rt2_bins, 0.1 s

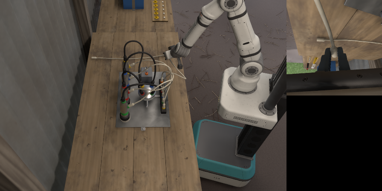R 522 -93 956, 41 -52 -75, 76 65 -2, 14. Base. Camera 332 1122 2057, 18 -61 -77, -96 -28 0

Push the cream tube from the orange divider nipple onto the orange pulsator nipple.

0 131 126 134 133 127 114 255 128 128 128
